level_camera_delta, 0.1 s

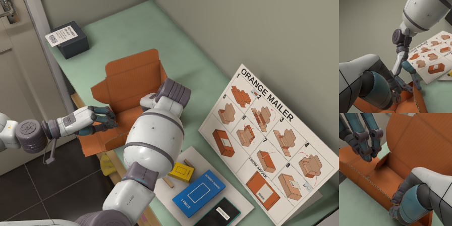R -53 1083 730, 8 99 -12, -52 15 84, 0, tips 23 47 153, 29 65 154, 6 63 152. L -199 1041 707, 72 62 32, -57 79 -25, 0, tips 21 -50 153, 30 -64 154, 6 -63 154. Base. Camera 1932, 0 81 58, 100 0 0

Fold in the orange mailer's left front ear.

R501513499499500500501t503528488i499481492m500495497 L491498453498500505501t500498499i500502499m500500499 B500500500
